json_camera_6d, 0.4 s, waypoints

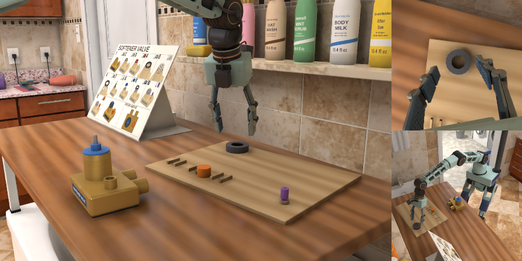R 97 -13 939, 15 84 52, 91 8 -40, 73. Base. Camera 302, -2 -97 -25
{"arm": {"position": [0.097, -0.013, 0.939], "rotation": [0.379, -0.536, 0.754, 0.913, 0.084, -0.399], "gripper": 0.073}, "base": [0.000, 0.000, 0.000]}

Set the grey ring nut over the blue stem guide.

{"arm": {"position": [0.103, 0.027, 0.953], "rotation": [0.364, -0.548, 0.753, 0.920, 0.087, -0.382], "gripper": 0.073}, "base": [0.000, 0.000, 0.000]}
